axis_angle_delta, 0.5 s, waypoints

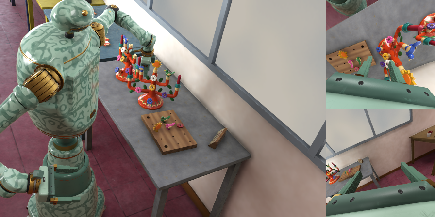R 289 -475 1143, 84 50 -21, 48 -87 -12, 110. L 275 441 1076, 5 11 -99, -12 99 11, 47. Base. Camera 643 -1185 2112, -11 79 -61, 96 25 15

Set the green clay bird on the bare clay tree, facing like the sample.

right position: 0.0 0.0 0.0
left position: 13.5 -7.8 -12.4; rotation: -0.05 -0.37 0.93 22.5
base: 0.0 0.0 0.0
